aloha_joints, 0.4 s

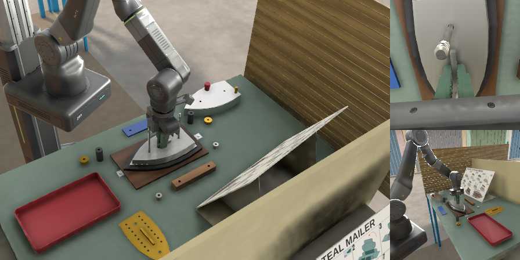R joints 3 39 92 0 48 -69, 526 -93 53, 0 0 -100, 91 -41 0, 7. Torso joints 460. Base. Camera 1009 -903 1036, -30 65 -70, 87 48 7
[0.060, 0.689, 1.610, 0.000, 0.845, -1.204, 0.07, 0.460, 0.000, 0.000, 0.000]

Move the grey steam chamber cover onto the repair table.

[0.061, 0.606, 1.577, 0.000, 0.961, -1.206, 0.00, 0.460, 0.000, 0.000, 0.000]
